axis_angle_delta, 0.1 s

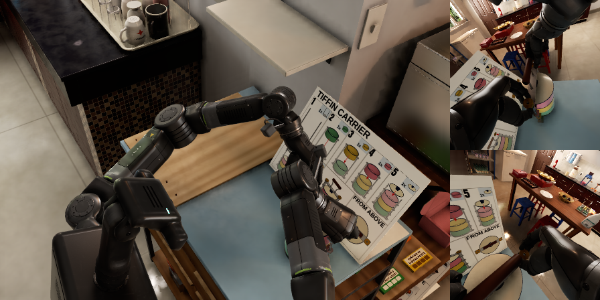R 610 -63 198, 24 17 -96, 58 -81 0, 18, tips 13 31 124, 23 62 125, 6 66 126, -10 42 56, -22 42 51. L 595 81 195, -23 -18 -96, -58 81 -1, 18, tips 17 -30 124, 24 -65 126, 6 -62 125, -10 -42 56, -22 -42 51. Base. Camera 111 -484 1088, 30 62 -73, 90 -43 1

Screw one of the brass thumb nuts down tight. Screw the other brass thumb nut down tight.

right position: 0.0 0.0 0.0; rotation: -0.60 -0.30 0.74 0.1; gripper: 0.3; thumb: 0.5 1.6 -0.5; index: -0.1 -0.7 -0.2; middle: 0.0 -1.0 -0.4; ring: 0.0 0.0 0.0; little: 0.0 0.0 -0.1
left position: -0.1 0.0 0.0; rotation: 0.33 0.93 -0.12 0.2; gripper: 0.3; thumb: -0.2 -1.3 -0.4; index: -0.2 1.0 -0.3; middle: 0.1 0.3 -0.1; ring: 0.0 -0.1 0.0; little: 0.1 0.0 0.0
base: 0.0 0.0 0.0
